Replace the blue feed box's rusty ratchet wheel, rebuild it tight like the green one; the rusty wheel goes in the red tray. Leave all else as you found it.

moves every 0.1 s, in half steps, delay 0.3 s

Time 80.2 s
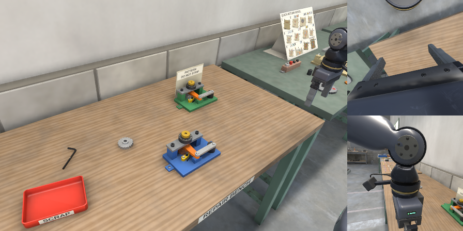C536 R636616445500600500420500440110e663522372

hold
R480482490499494506500
R446454475499484514500
R426434463501476518500
R422430461500474520500
R422430462500476522500
R421430464500476522500
R420430462502476523500
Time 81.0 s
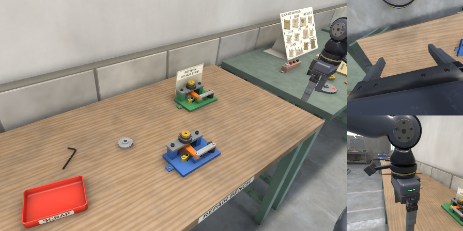C536 R624605439490599499429492430110e664521367

R420430462504476521500
R420430462504476521500
R421430464504476523500
R423430465504476523500
R422430462506476523500
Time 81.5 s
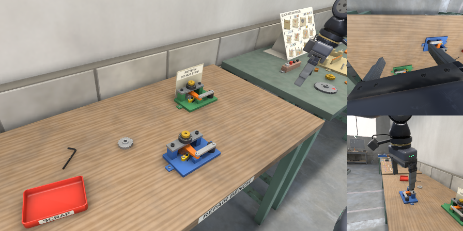C536 R602586428471596496450481415110e665519360

R422430462506478522500
R422430462508478522500
R431436468508480524500
R442446473510480524500
R465466483507484518500
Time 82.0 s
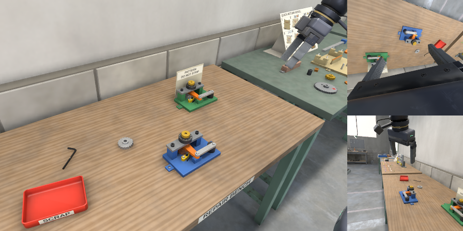C536 R583569419455589493472478407110e664519358

R485484493
hold
hold
hold
hold
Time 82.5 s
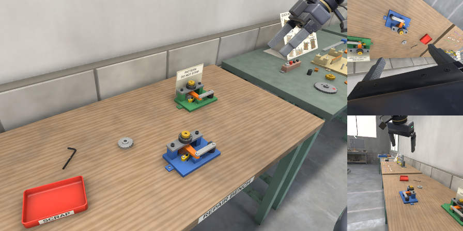C536 R570557412442581490490480402110e663519358

R504500501
hold
R504498501
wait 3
B501502500
B503509500
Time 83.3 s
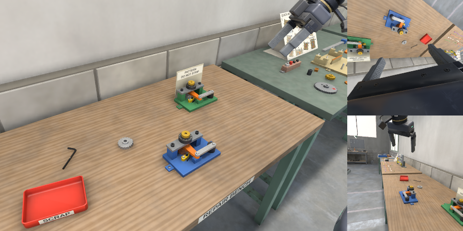C536 R570557412442581490489480403110e663519358

B506518500
B509526500
B512534500
B514541500
B517548500
B518553500
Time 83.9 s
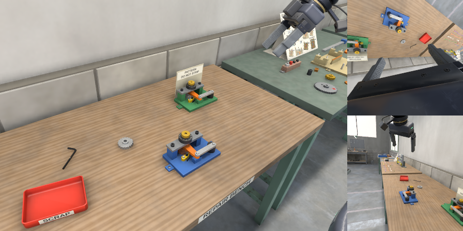C536 R564557410442581490489480403110e656519355

B520558500
R500500498 B521562500
B522563501
B523565500
B523566500
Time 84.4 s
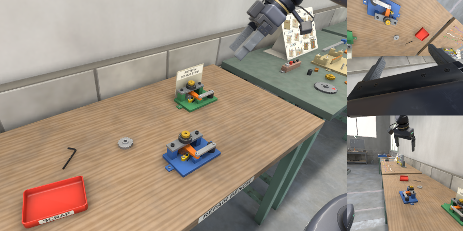C536 R540557403442581490489480403110e629519347

B522564500
B521562500
B520558500
B519554500
B517548500
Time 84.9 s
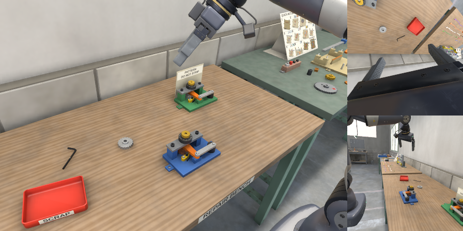C536 R500558390442581490489480403110e594519335

B515542500
B512534501
B509527501
B506518500
B503510499
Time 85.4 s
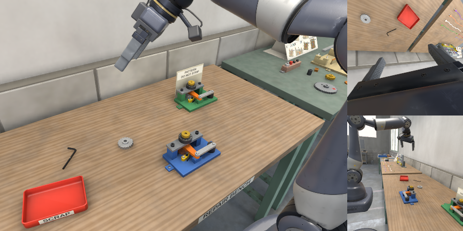C536 R474558382443581490489480403110e565519327

hold
hold
hold
hold
R520526512495512493460
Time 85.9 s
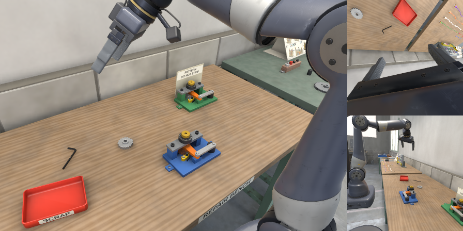C536 R463558378443581490489480403110e556519324

R542554526490526486460
R549564530491530482460
R549564530491530482460
R549564530491530482460
R551566532491532482467
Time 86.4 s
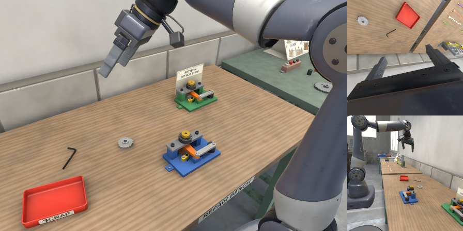C536 R468563381446584492479478405095e557519323

R549566530491530482500
R551568530491530482500
R551568530491530482500
R553568531494532480500
R553568531494530480500
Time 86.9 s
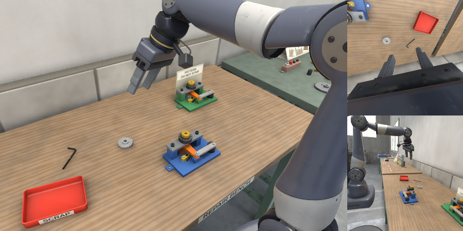C536 R481581390460591499449477417050e557519324

R555570531494530480500
R555570531494530480500
R557572531494530480500
R557574531494530480500
R559574534496530481500
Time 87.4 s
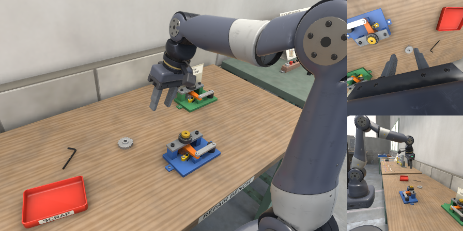C536 R494600399476597501425483437044e555520330

R559576534496530479500
R557572531496528481500
R535544519498516487500
R513512507501506496500
R500498498
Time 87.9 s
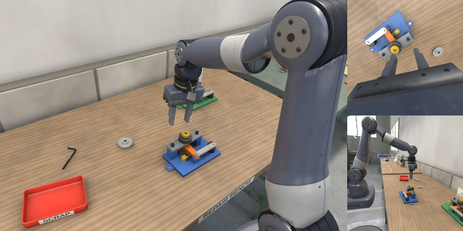C536 R510621408495600500408496462044e550524342

R500498498
hold
hold
R500498500
R498498500
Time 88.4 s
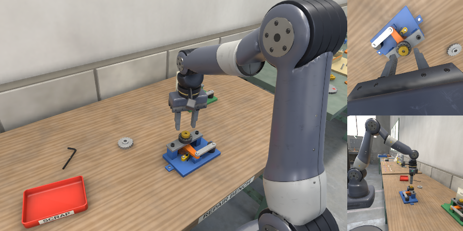C536 R514627410500600500405500469044e549525346

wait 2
R502498498
hold
R504512503500506500493
R509536508500520500500
R511548508500522500500
R507538503500512500500
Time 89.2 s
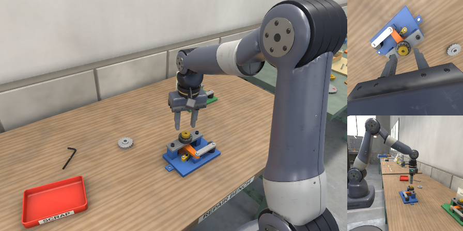C536 R514627410500600500405500469044e549525345

R504524501
R502516498
R500510498
hold
hold
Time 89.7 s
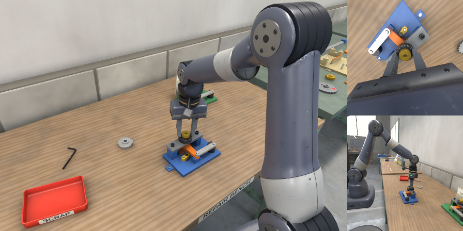C536 R515636412500600500402500481037e547528350

hold
R502498500500542500500
R502498500502584500500
R502500500502600500500
R500500498500600500500
R500500498500600500500
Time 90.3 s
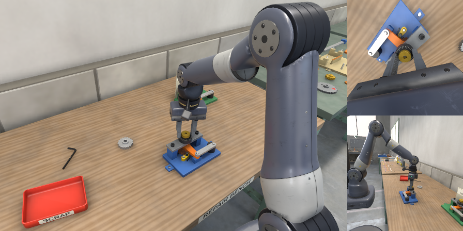C536 R515637412500600500400500492037e547528351

R500498500500602500500
R502498500500600500500
R502500498500598500500
R502500498500600500500
R500498500500602500500
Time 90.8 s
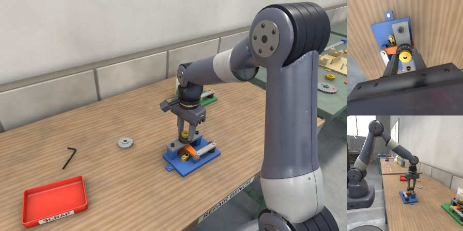C536 R515637412500600500436500577037e547528351

R500498500502600500500
R502500498502598500500
R502500498500600500500
R500498500500588500463
R500498500500512500500
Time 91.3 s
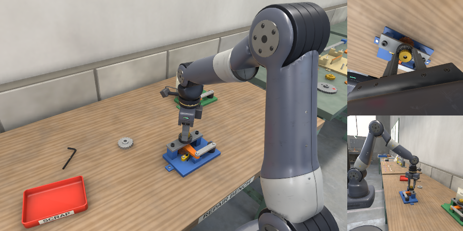C536 R515637412500600500524500597037e547528351

R502498498500432500500
R500500498500396500500
R500500498500388500500
R500500498500388500500
R500500498500388500500
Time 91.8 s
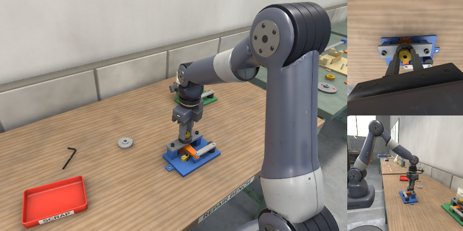C536 R515637412500600500552500586029e547528351

R500500498500390500500
R500500498500388500500
R500500498500388500500
R500500498500388500500
R500500498500390500500
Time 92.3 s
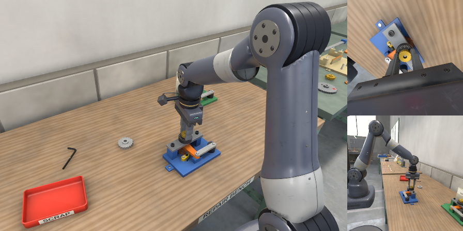C536 R515637412500600500452500588029e547528351

R500500498498390500500
R500500498498388500500
R500500498500388500500
R500500498500388500500
R500500498500388500500
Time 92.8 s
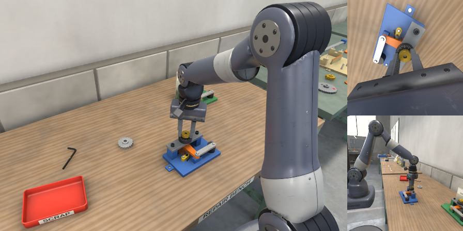C536 R515637412500600500400500503029e547528351

R500500498500388500500
R500500498500388500500
R500500498500388500500
R500500498500388500500
R500500498500388500500
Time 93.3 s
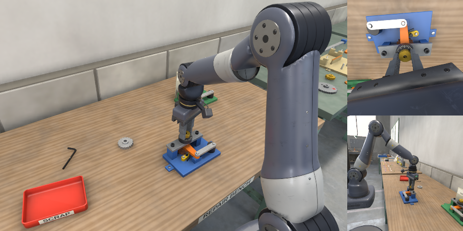C536 R515637412500600500447500415029e547528351

R500500498500388500500
R500500498500388500500
R500500498500390500500
R500500498500390500500
R500500498500388500500
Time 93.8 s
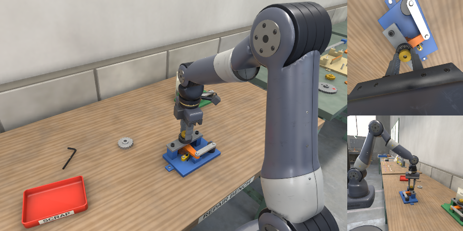C536 R515637412500600500548500412029e547528351

R500500498500388500500
R500500498500396500500
R500500498500436500500
R500500498500476500500
hold
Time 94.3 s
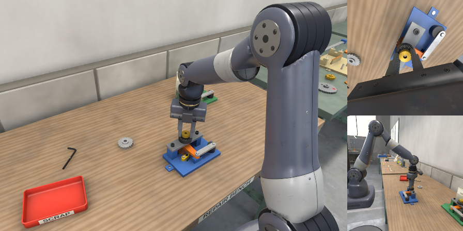C536 R515637412500600500600500497029e547528351

hold
R500500498500544500510
R500500498500588500507
R500498500500604500500
R502498500500604500500
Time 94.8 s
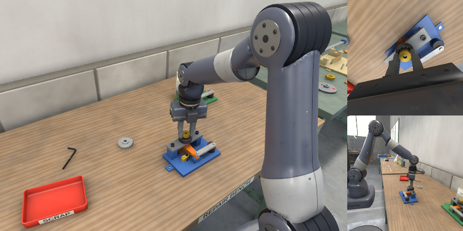C536 R515637412500600500597500526029e547528351

R502498500500604500500
R502500498500604500500
R500500498500604500500
R500498500500602500500
R502498500500604500500
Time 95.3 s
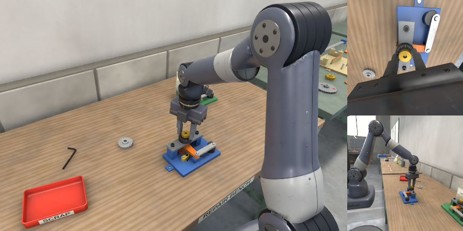C536 R515637412500600500580500440036e547528351

R502500500500604500500
R500500498500604500500
R500498500500604500500
R502498500500604500500
R502500498500604500500
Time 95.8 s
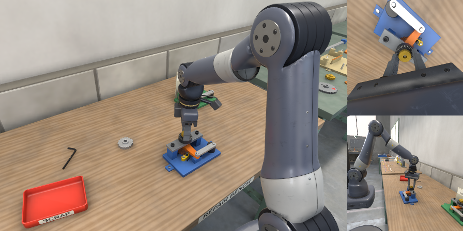C536 R515637412500600500495500400036e547528351

R502500498500602500500
R500498500500602500500
R500498500500604500500
R500500498500604500500
R502500498500604500500
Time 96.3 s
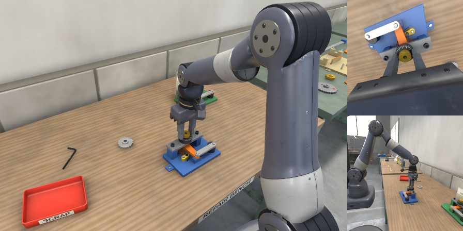C536 R515637412500600500415500448036e547528351

R502500498500604500500
R502500500500602500500
R500500500500604500500
R500498498502604500500
R500498498502604500500
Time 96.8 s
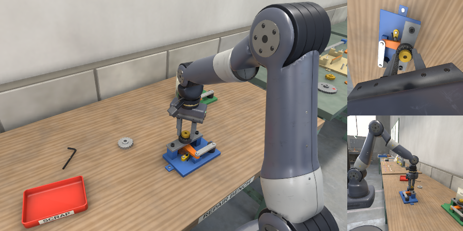C536 R515637412501600500409501542036e547528351

R502498498500604500500
R502500500500602500500
R502500500500604500500
R500500498500604500500
R500498498500604500500
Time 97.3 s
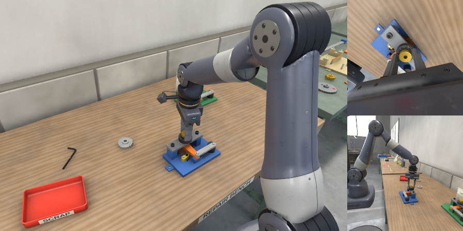C536 R515637412500600500484500599036e547528351

R500498500500588500465
R502498500500514500500
R502500498500432500500
R500500498500396500500
R500500498500388500500
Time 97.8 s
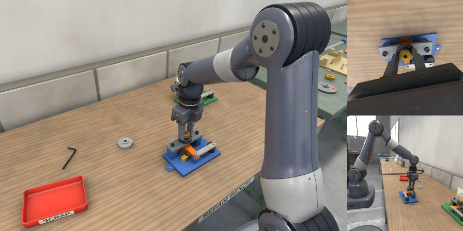C536 R515637412500600499570500571035e547528351

R500500498500390500500
R500500498500388500500
R500500498500388502500
R500500498500388502500
R500500498500388500500
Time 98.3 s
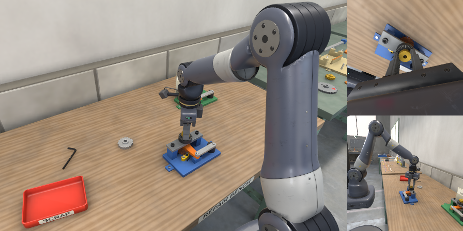C536 R515637412501600500493500600028e547528351

R500500498500388500500
R500500498500390500500
R500500498500388500500
R500500498498388500500
R500500498498388500500
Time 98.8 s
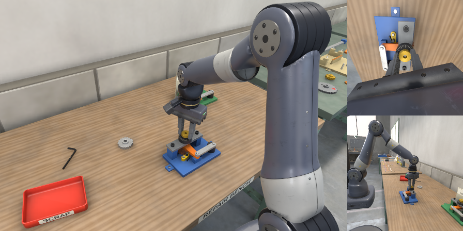C536 R515637412500600500410500544028e547528351

R500500498500388500500
R500500498500388500500
R500500498500388500500
R500500498500390500500
R500500498498390500500
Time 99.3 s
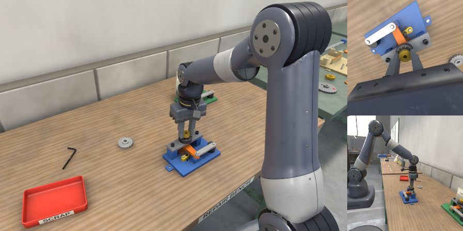C536 R515637412500600500417500444028e547528351

R500500498498388500500
R500500498500390500500
R500500498500388500500
R500500498500388500500
R500500498498390500500
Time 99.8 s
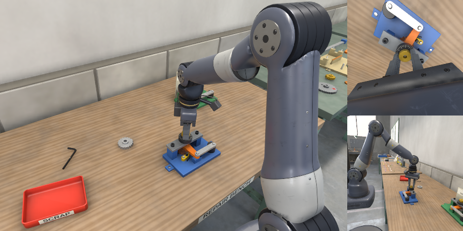C536 R515637412500600500496500400028e547528351

R500500498498390500500
R500500498500388500500
R500500498500388500500
R500500498498398500500
R500500498498436500500
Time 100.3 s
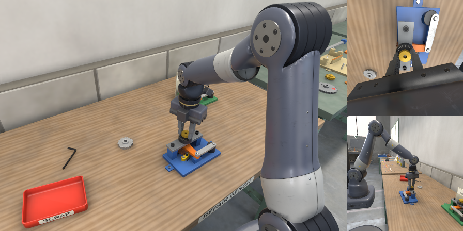C536 R515637412500600500590500456028e547528351

R500500498500476500500
hold
hold
R500500498500548500510
R500500498500594500507
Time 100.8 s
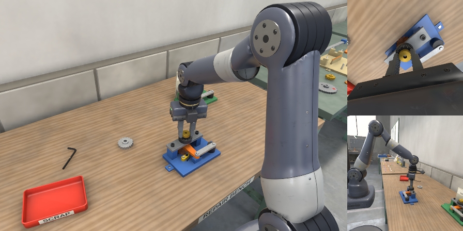C536 R515637412500600500597500525028e547528351

R500498500500610500500
R502498500500610500500
R502500500500610500500
R502500500500612500500
R500498500500612500500
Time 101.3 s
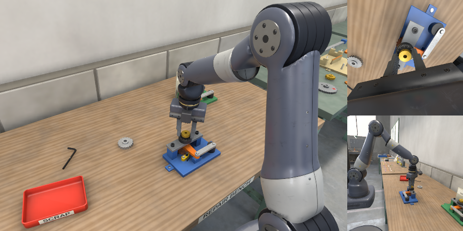C536 R515637412500600500596500471035e547528351

R500498498500612500500
R502500498500610500500
R502500500500612500500
R502498500500612500500
R500498498500610500500
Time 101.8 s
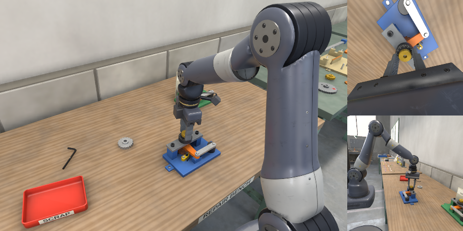C536 R515637412500600500523500403035e547528351

R500500498500610500500
R500500500500610500500
R502498500500612500500
R502498498500610500500
R502500498500612500500
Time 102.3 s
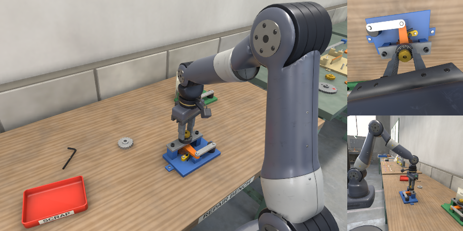C536 R515637412500600500427500431035e547528351

R500500500500612500500
R500500500500610500500
R500498498500610500500
R502498498500610500500
R502498498500610500500
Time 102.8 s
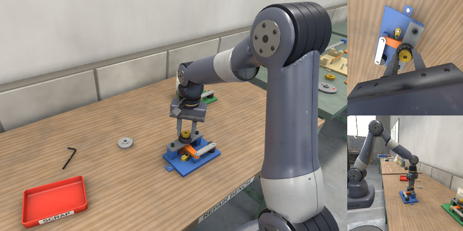C536 R515637412500600500404500529035e547528351

R502500500500612500500
R500500500500612500500
R500500500500610500500
R500498498500610498500
R502498498500610498500
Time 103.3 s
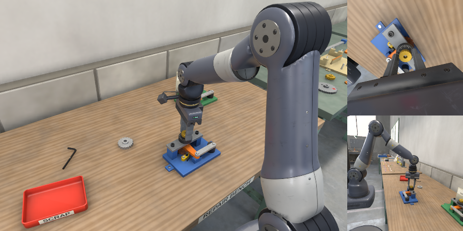C536 R515637412500600499476501597035e547528351

R502500500502598500465
R502500500502520500500
R500498498500434500500
R500498498500396500500
R500498498500388500500
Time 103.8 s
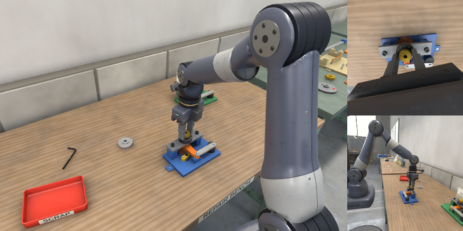C536 R515637412500600500569500572031e547528351

R500498498500388500500
R500498498500388500500
R500498498500390500500
R500498498500388500500
R500498498500388500500
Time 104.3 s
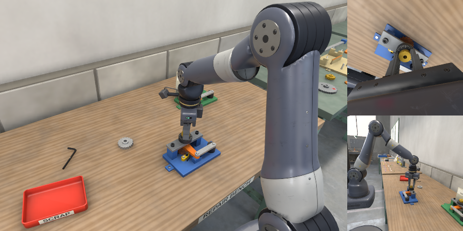C536 R515637412500600500492500600028e547528351

R500498498500388500500
R500498498500390500500
R500498498500388500500
R500498498500388500500
R500498498500388500500
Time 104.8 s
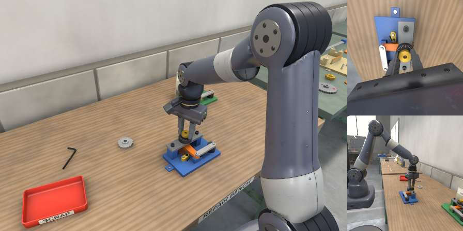C536 R515637412500600500410500544028e547528350

R500498498500390500500
R500498498500388500500
R500498498500388500500
R500498498500388500500
R500498498500388500500
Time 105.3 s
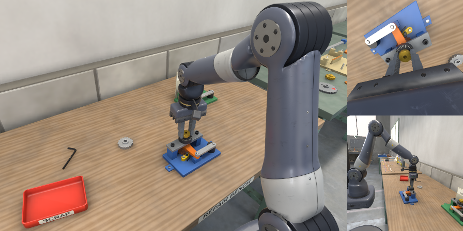C536 R515637412500600500417500444028e547528350

R500498498500390500500
R500498498500388500500
R500498498500388500500
R500498498500388500500
R500498498500390500500
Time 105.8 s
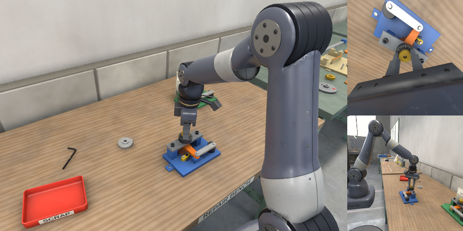C536 R515637412500600500507500400028e547528350

R500498498500390500500
R500498498500390500500
R500498498500388500500
R500498498500396500500
R500498498500434500500
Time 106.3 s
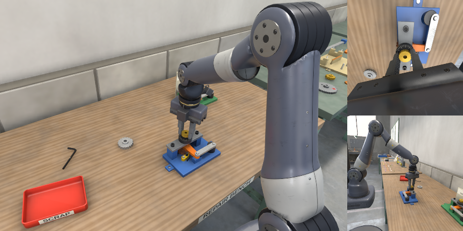C536 R515637412500600500584500446028e547528351

R500498498500476500500
R500498498500496500500
hold
R500498498500508500510
R500498498500548500507
